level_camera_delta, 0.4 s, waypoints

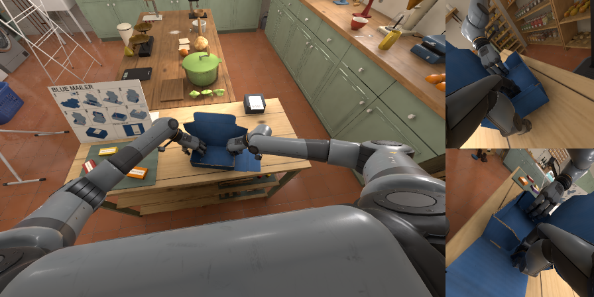R 59 694 390, 2 99 13, -99 0 11, 0, tips 16 36 123, 24 48 124, 6 49 124, -13 50 120. L -148 680 382, 3 100 0, -100 3 7, 56, tips 17 -15 124, 27 -86 125, 6 -88 124, -16 -83 121. Head -8 59. Camera 1493, 0 85 52, 100 0 0

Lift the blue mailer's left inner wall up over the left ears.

R502511500500501499500t506538479i498479488m500490494r500499499 L500498502500500503492t500500500i499507500m500507500r500501500
